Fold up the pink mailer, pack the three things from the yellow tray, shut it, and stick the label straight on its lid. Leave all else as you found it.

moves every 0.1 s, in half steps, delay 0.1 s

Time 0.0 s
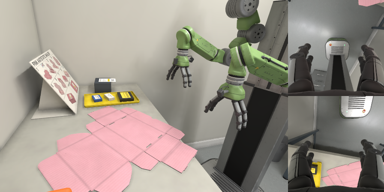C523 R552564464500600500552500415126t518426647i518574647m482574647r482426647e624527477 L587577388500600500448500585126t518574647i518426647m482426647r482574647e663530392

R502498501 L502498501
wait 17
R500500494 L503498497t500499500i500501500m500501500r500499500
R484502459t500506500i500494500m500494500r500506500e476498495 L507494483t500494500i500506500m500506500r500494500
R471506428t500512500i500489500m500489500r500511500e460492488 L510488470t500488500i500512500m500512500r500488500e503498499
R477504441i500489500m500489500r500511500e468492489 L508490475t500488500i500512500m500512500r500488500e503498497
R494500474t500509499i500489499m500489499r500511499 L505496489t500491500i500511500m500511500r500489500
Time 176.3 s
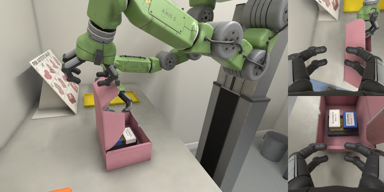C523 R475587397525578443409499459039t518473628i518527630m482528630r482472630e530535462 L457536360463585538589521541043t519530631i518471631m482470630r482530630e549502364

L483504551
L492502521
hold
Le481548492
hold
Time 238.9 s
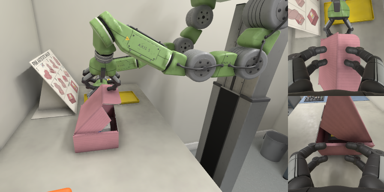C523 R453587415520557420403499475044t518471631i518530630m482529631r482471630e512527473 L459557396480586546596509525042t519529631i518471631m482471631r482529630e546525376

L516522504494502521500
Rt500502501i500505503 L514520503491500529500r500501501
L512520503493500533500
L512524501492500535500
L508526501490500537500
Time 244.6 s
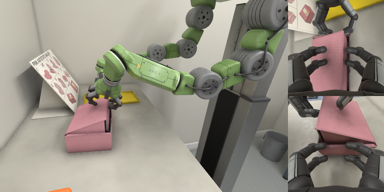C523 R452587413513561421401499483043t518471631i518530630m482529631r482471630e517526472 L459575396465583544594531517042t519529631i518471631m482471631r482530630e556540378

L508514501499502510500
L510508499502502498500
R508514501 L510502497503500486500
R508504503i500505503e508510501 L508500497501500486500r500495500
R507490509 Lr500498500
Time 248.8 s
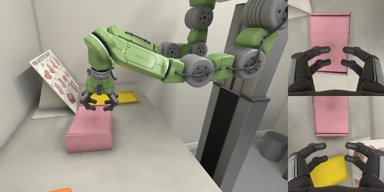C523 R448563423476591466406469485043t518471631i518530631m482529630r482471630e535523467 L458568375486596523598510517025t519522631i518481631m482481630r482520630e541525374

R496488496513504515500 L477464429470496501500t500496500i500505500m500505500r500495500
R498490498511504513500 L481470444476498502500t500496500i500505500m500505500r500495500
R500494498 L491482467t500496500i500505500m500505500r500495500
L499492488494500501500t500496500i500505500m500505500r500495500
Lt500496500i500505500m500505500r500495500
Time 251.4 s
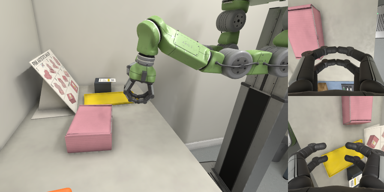C523 R494560442465591476408462491043t518471631i518530631m482529630r482471630e587524478 L498562382485599507599514509000t519508630i518496630m482494631r482506631e580521385

B490501498
hold
Lm500503498
hold
hold
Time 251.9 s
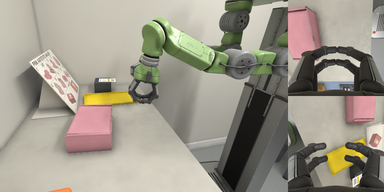C523 R495562443466591476407463492043t518471631i518530630m482529630r482471630e589524479 L498563383486599507599513509000t519508630i518496630m482494631r482506631e582521386

Lr500498498
Lm500502498
hold
hold
L498500500
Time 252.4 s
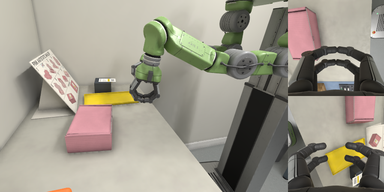C523 R497561443465591476408462492043t518471631i518530631m482529630r482471630e590524479 L499562383485599507599514509000t519508630i518496630m482494630r482507630e583521386

hold
Rt500498503i500502503m500502503r500497503
Rt500489510i500512511m500513511r500487511 Lt500499499
Rt500475516i500529517m500529517r500471517
Rt500465513i500536513m500537513r500464513 Li500502499
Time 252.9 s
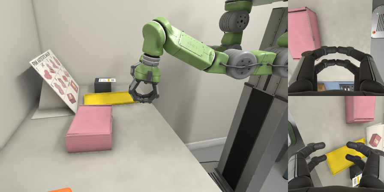C523 R496561443465591476408462492066t518460640i518542641m482542641r482458641e590524479 L499562383485599507599514509000t519509630i518496630m482494630r482507630e583521386

Rt500468507i500532506m500531506r500469506 L502500500
Rt500479500m500518500r500481500
Rt500490499i500508499
Rr500498500
Rt500500499m500499500r500501500
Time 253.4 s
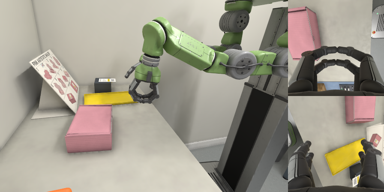C523 R496561443465591476408463492126t518426647i518574647m482574646r482426646e590524479 L499562383485599507599514509000t519509630i518496630m482494630r482507630e583521386

R498498516500500506500t500510500i500494500m500493500r500507500
R487500538500500512500t500513500i500488500m500488500r500512500
R477502564502502520500t500512500i500488500m500488500r500512500
R471502582502502526500t500508500i500489500m500489500r500511500
R466504591501502530500t500506500i500489500m500489500r500511500
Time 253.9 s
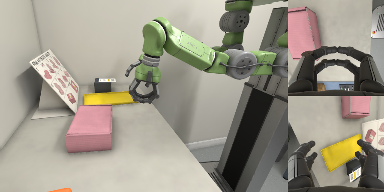C523 R491561455454586477413451492105t518440647i518561647m482560647r482440647e594528483 L499562383485599507599514509000t519509630i518496630m482494630r482507630e583521386

R464506595501502530500t500504500i500489500m500488500r500512500
R464506595501502530500t500505500i500489500m500489500r500512500
R464506593501502530500t500506500i500489500m500488500r500512500
R464508593503502532500t500507500i500489500m500488500r500512500 Lr500498499
R464512593503502532500t500508500i500489500m500488500r500512500
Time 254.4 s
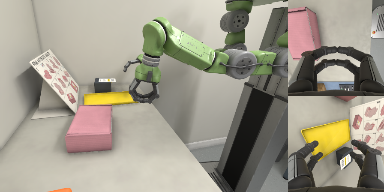C523 R481563479433571478429430492080t518449647i518545647m482543647r482457647e598536490 L499562383485599507599514509000t519509630i518496630m482494630r482507630e583521386

R464516593501502532500t500509500i500488500m500488500r500512500
R462518593501502530500t500509500i500488500m500488500r500512500
R464522593501502530500t500509500i500488500m500488500r500512500
R464526589501502530500t500510500i500489500m500495500r500505500
R469524579502502528500t500512500i500494500m500494500r500505500
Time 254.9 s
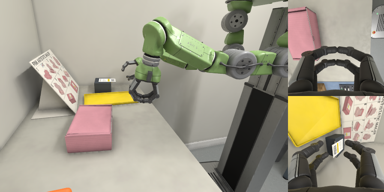C523 R470568504416551479450414492050t518463647i518528647m482527647r482473647e597542496 L499562383485599507599514509000t519509630i518496630m482494630r482507630e583521386

R475520568502502522500t500512500i500495500r500504500 Lm500502499
R485512544502502516500t500501499i500497499m500497499r500504499
R494504518t500510498i500483495m500483495r500518495
R500500502t500503500i500499500m500499500r500501500
Rt500507499i500492498m500492498r500508498
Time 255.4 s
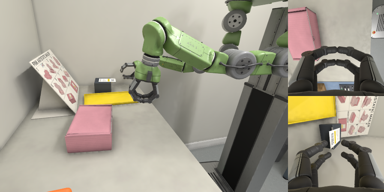C523 R466571514411541481460409491024t518476646i518516645m482516644r482484644e595545500 L499562383485599507599514509000t519509630i518496630m482494630r482507630e583521386

Rt500501501i500508502m500508502r500492502
hold
R502498498
R502498496m500503501
hold
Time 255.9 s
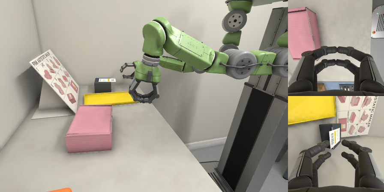C523 R466571514411541481460409491030t518477647i518523646m482523646r482477646e595545500 L499562383485599507599514509000t519509630i518496630m482494630r482507630e583521386

Lr500499499
hold
hold
R494514496498500506500 Lr500498499
R486532494496500514500
R480544494496500518500
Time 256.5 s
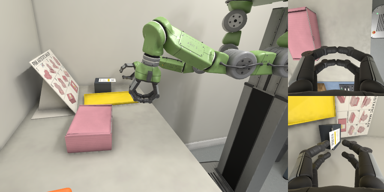C523 R464574513409536480464407493031t518477647i518523646m482524647r482477646e594546500 L499562383485599507599514509000t519509630i518496630m482494630r482507630e583521386

R476546496496500520500
R474536496498500514500
R474522494500502508500
R472506492
R474502492500500502500
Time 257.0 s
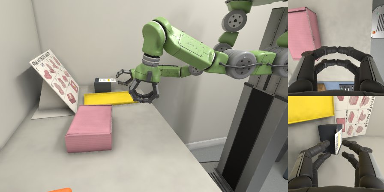C523 R457582512406526480474404495031t518477647i518523646m482524647r482477646e588549501 L499562383485599507599514509000t519509630i518496630m482494630r482507630e583521386

R476498494
R482500494
R490498496
hold
Lr500497499
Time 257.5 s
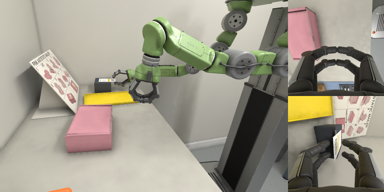C523 R452582511405526480475403495031t518477647i518523646m482524647r482477646e583547501 L499562383485599507599514509000t519509630i518496630m482494630r482507630e583521386

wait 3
Rt500505500i500495500m500495500r500504500
hold
Rt500505500m500495500r500504500
Rt500505500i500495500m500495500r500504500
Rt500505500i500495500m500495500r500504500
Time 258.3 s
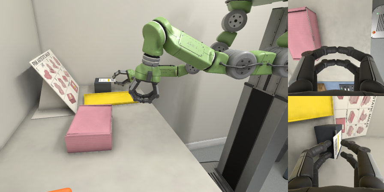C523 R452582511406526480475403495021t518482647i518519646m482519647r482480646e584547501 L499562383485599507599514509000t519509630i518496630m482494630r482507630e583521386

Rt500505500i500495500m500495500r500504500
Rt500505500i500495500m500494500r500504500
Rt500505500i500495500m500495500r500504500 Lt500498499
Rt500505500i500495500m500494500r500504500 Lr500498499
Rt500505500i500495500m500494500r500504500
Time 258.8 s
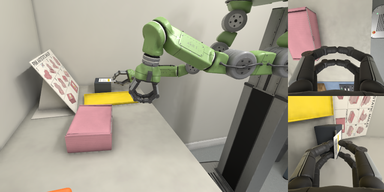C523 R452582511406526480475403495006t518490647i518512647m482512647r482486646e584547501 L499562383485599507599514509000t519509630i518496630m482494630r482507630e583521386

Rt500505500i500495500m500494500r500504500
Rt500504500i500495500m500495500r500504500
Ri500499500m500499499r500505500
Rt500501499m500499499r500505500
R500498498t500501499i500500499r500505500
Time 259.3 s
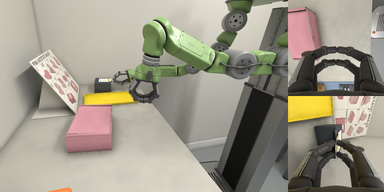C523 R452582511405526480475403495000t518494647i518509647m482507647r482492647e584547501 L499562383485599507599514509000t519508630i518496630m482494630r482507630e583521386

Rt500505498i500493497m500493497r500503498
Rt500509496i500487494m500486494r500507496
Rt500513494i500481491m500480490r500513492 Lt500499499
Rm500481491r500515492
Ri500483492
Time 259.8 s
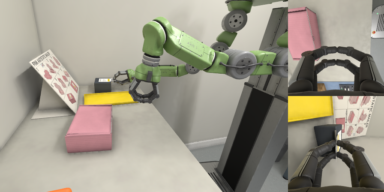C523 R452582511405526480475403495000t518495647i518507646m482506646r482493646e583547501 L499562383485599507599514509000t519509630i518496630m482494630r482507630e583521386

hold
Rm500483492
R504496500r500514493
R508490500
R512478502
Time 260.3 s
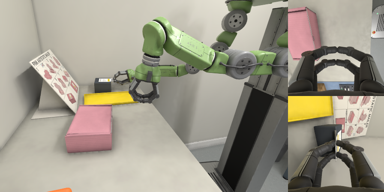C523 R452582511405526480475403494000t518495647i518506646m482505646r482494646e584547501 L499562383485599507599514509000t519509630i518496630m482494630r482507630e583521386

R516464502
R522452502
R522440502
R520438502
R518444502 Lt500498499
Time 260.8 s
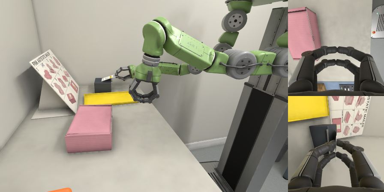C523 R456571512405526480475403495000t518495647i518507646m482505646r482493646e589546500 L499562383485599507599514509000t519509630i518496630m482494630r482507630e583521386

R514460502
hold
hold
hold
R513496470 L502498494506500502500
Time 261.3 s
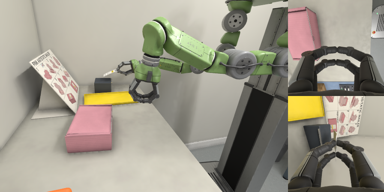C523 R458565512406526480475403495000t518495647i518507646m482505646r482493646e591546500 L499562383485599507599514509000t519509630i518496630m482494630r482507630e583521386

R527492438 L502500488514500502500
R538492411500502498500 L504500482520500504500
R542490399 L504498478522502504500
R544490393 L504498478522502504500
R544492395500500498500 L502500478524500504500
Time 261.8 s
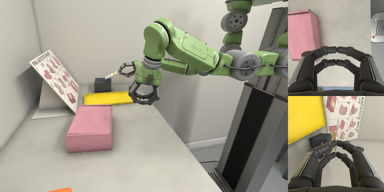C523 R466563493406527481473404495000t518495647i518507646m482505646r482493646e603547492 L499562380483596521598515510000t519509630i518496630m482494630r482507630e584521380

R544492397 L502502478526500504500
R546492399 L502500478526502504500
R556496403500500500500 L504500478526502504500
R566498409500502498500 L502500478526502506500
R573500413 L502500480526500506500
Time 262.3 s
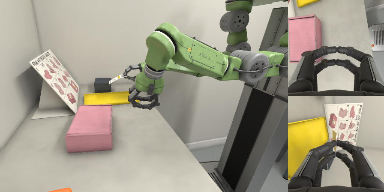C523 R478562467406529482472404495000t518495647i518507646m482505646r482493646e616545487 L499563375480588542598516512000t519509630i518496630m482494630r482507630e584521371

R577500417 L502500478526500504500
R577502419500500498500 L502500478526500504500
R577502419 L502502480524502504500
R575504419 L502502482522502504500
R575504421500502500500 L502500484522500504500
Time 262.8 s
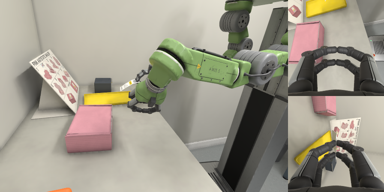C523 R498563445406530483470405495000t518495647i518507646m482505646r482493646e627546490 L499563370477576561597517515000t519509630i518496630m482494630r482507630e583519363

R567502431 L502500486520500504500
R555500445 L502500488516500504500
R533498469
R512500490500500498500
L502498504500500500500
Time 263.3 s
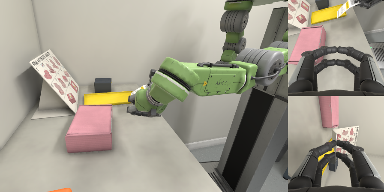C523 R512563431406530484470405495000t518495647i518507646m482505646r482493646e628548492 L499563366476566571597517517000t519509630i518496630m482494630r482507630e582518359

hold
R502500502
hold
Lt500499500r500499499 B502500500
Lt500499500 B509500500
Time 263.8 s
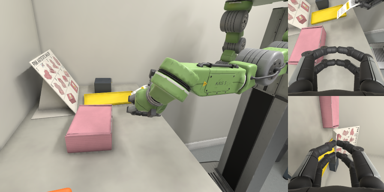C523 R511563431406531484470405495000t518495647i518507646m482505646r482493646e628548492 L499563367476566571597517517000t519509630i518496630m482494630r482507630e582518359

L502498502t500499499 B519499500
Lr500498499 B529498499
B538498499
B545498499
B550498499
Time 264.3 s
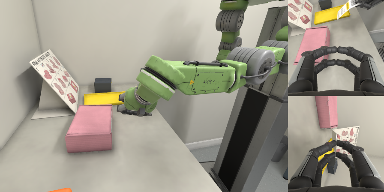C523 R499563429406531484470405495000t518495647i518507646m482505646r482493646e612548490 L486563366476566571597517517000t519509630i518496630m482494630r482507630e566518357

B553498499
B553498499
B552497499
B549497499
B545498499
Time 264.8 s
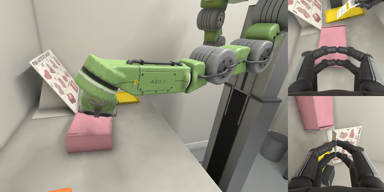C523 R471563426406531484469405495000t518495647i518507646m482505646r482493646e586548487 L458563362476566571597517517000t519509630i518496630m482494630r482507630e539518354

B538498499
B530499500
B520499500
Lr500497499 B510500500
hold
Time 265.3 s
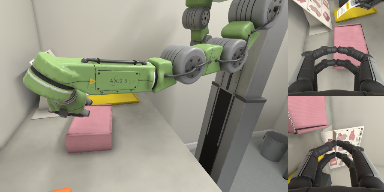C523 R454564425406531485469405495000t518495647i518507646m482505646r482493646e572548485 L441563361476566571597517516000t519509630i518496630m482494630r482507630e525518353

hold
hold
hold
hold
hold
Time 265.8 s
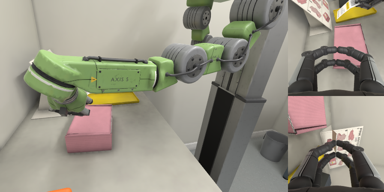C523 R455563425406531484470405495000t518495647i518507646m482505646r482493646e572548485 L442563361476566571597517516000t519509630i518496630m482494630r482507630e525518352

hold
hold
Lt500498500
Lt500498500
R502500494 Lt500498499
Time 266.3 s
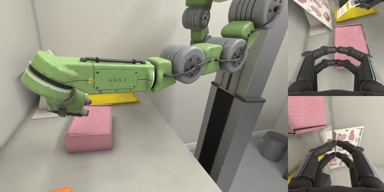C523 R455563425406531485470405495000t518495647i518507646m482505646r482493646e572548485 L442563361476566571597517516000t519509630i518496630m482494630r482507630e525518352

R504502468
R511506440500500498500 Lr500498499
R515506416
R517508402500498496500 Li500502498
R519506398
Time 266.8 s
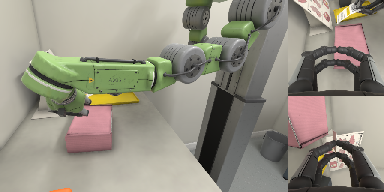C523 R457565411406532485469405495000t518495647i518507646m482505646r482493646e565549477 L442563361476566571597517516000t519508630i518496630m482494630r482507630e525518352

R519508402500498496500t500512494i500485493m500484492r500515492
R515514420502498494500
R511520444502498490500
R506528472502498486500
R504530490502500482500
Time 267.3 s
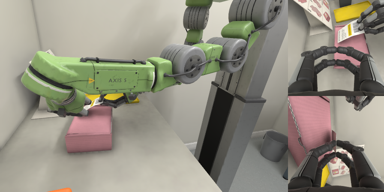C523 R460569390409537484463407493000t518496646i518507646m482505646r482494645e558548465 L442563361476566571597517517000t519508630i518495630m482494630r482507630e525518353

R502528500502500484500
R502522502502498488500
R500512502
R500502502500500498500
hold
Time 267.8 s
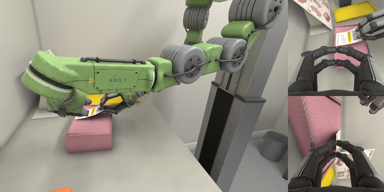C523 R460575389413547484454412491000t518496646i518507646m482505646r482494645e557547464 L442563361476566571597517516000t519508630i518495630m482494630r482507630e525518353

hold
Li500502499
hold
R502498506
hold
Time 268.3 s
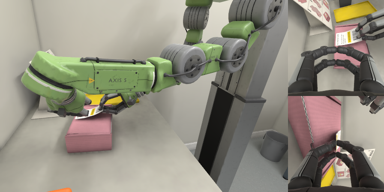C523 R460575389413547485454412491000t518496646i518507646m482505646r482494645e557547464 L442563361476566571597517516000t519508630i518495630m482494630r482507630e525518353

R500498506 Lt500499499
hold
hold
hold
R506500502 L492504534
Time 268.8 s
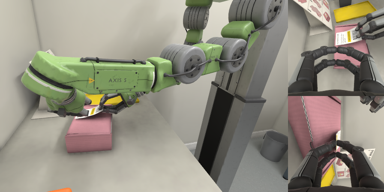C523 R460575390413547485454412491000t518496646i518507646m482505646r482494645e557547464 L442563361476566571597517516000t519508630i518495630m482494630r482507630e525518353

R510500502 L481512566
R510498504500498500500 L475520592
R508498504 L473522598
R506498504 L475528594
L479532578500498502500
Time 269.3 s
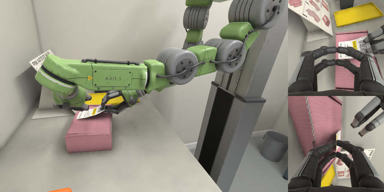C523 R462575390413547484454412491000t518496646i518507646m482505646r482494645e558547465 L435569382477566571597517516000t519508630i518495630m482494630r482507630e523522363

L485538552
L492542532
L498538516
L502532508
L502524504
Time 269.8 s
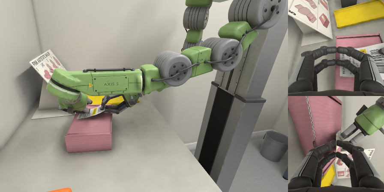C523 R462575390413547484454412491000t518496646i518507646m482505646r482494645e558547465 L433579390476566571597518517000t519508630i518495630m482494630r482507630e521525366

L502518502
L504514502
Lr500498499
hold
hold
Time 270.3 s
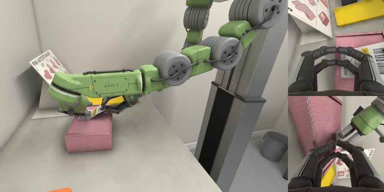C523 R462575390413547484454412491000t519495647i518507646m482505646r482494645e558547465 L432580390475566571597517517000t519508630i518495630m482494630r482507629e521524366

Rt500500499i500503500m500503500r500500501
Rt500500499r500500501
Rt500501500r500501500 Li500503499
Ri500503500m500503500r500500499
Ri500503500m500503500
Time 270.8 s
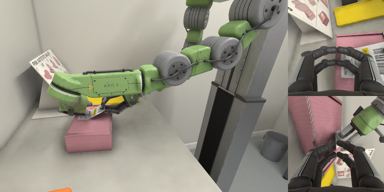C523 R462575390413547484454412491000t519495647i518510646m482508647r482494646e558547465 L432580390476567571597517517000t519509630i518496630m482494630r482507629e521524366

Rt500501500i500503500
Ri500503500m500504500
hold
hold
R500506500502500486500i500503500m500505501 Li500502499
